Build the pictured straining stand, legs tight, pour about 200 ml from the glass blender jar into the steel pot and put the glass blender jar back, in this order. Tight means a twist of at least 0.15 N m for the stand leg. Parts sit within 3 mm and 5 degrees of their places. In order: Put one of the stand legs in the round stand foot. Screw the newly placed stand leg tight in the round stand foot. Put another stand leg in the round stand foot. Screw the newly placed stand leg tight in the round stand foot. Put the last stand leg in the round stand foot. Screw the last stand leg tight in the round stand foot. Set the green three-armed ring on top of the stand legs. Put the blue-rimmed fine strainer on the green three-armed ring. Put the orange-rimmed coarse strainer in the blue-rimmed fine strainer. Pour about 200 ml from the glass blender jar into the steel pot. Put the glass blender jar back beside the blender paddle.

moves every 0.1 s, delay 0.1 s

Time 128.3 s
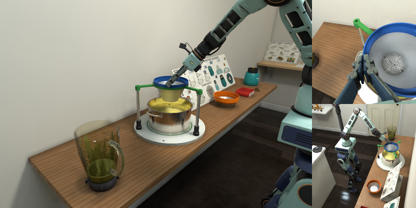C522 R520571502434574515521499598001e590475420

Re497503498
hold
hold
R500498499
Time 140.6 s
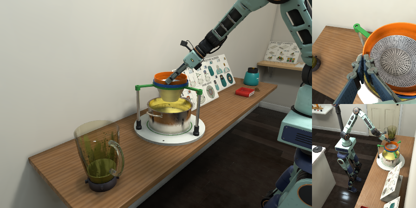C522 R520568503432572514521501598002e592474421

hold
hold
hold
R500495500
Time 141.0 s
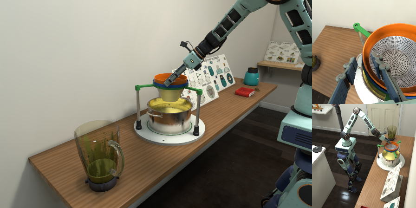C522 R519569503432572514521501598039e591474421

R500487500e506495497
R502477500e512491496
R505470498e519486495
R508470498e521486495
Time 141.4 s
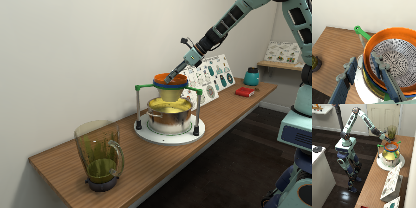C522 R520563503432572514521501598039e594472420

R508477499e517490496
R505486499e510494498
hold
hold
